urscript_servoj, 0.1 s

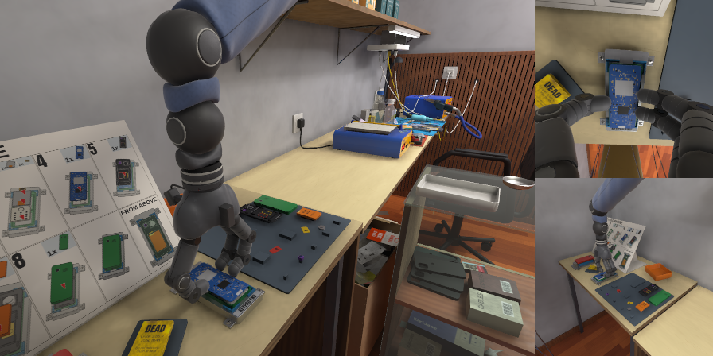R joints 95 -3 -119 103 -62 -2 -88, 569 186 807, 0 -2 -100, 22 -98 2, 37, tips 0 -30 159, 15 29 160, -15 29 160. Torso joints 742. Camera 208 387 1150, 69 -62 -37, -67 -74 -2
servoj([1.6543, -0.0523, -2.0729, 1.8015, -1.0786, -0.0273, -1.5370])
rq_move(194)
set_thumb([0.000, -0.030, 0.159])
set_index([0.015, 0.029, 0.160])
set_middle([-0.015, 0.029, 0.160])
set_torso([0.742])

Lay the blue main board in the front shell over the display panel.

servoj([1.6520, -0.0521, -2.0753, 1.8009, -1.0783, -0.0297, -1.5381])
rq_move(199)
set_thumb([0.000, -0.029, 0.158])
set_index([0.015, 0.027, 0.160])
set_middle([-0.015, 0.028, 0.159])
